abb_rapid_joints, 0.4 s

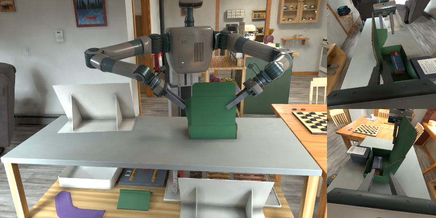R joints 79 64 -93 115 -68 38 -43, 563 -177 986, 18 75 -64, 97 -23 0, 48. L joints 77 29 -81 73 125 -67 109, 674 20 996, -19 -74 -64, -97 24 0, 9. Torso joints 741. Base. Camera 1819 -484 1401, -94 15 -32, 17 98 -4
T_ROB_R: MoveAbsJ [79.2,63.9,-92.9,114.9,-68.2,37.5,-42.6], vmax, fine, tool0;
T_ROB_R: g_MoveTo 48.4;
T_ROB_L: MoveAbsJ [77.3,29.3,-81.3,73.3,125.1,-67.3,109.1], vmax, fine, tool0;
T_ROB_L: g_MoveTo 9.0;
Set_torso [741.3];
Set_base [0.0,0.0,0.0];

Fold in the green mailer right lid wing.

T_ROB_R: MoveAbsJ [80.2,55.0,-93.6,111.2,-72.8,35.9,-35.4], vmax, fine, tool0;
T_ROB_R: g_MoveTo 48.1;
T_ROB_L: MoveAbsJ [77.4,29.6,-81.4,73.9,124.8,-66.3,110.2], vmax, fine, tool0;
T_ROB_L: g_MoveTo 0.0;
Set_base [0.0,-0.1,0.0];
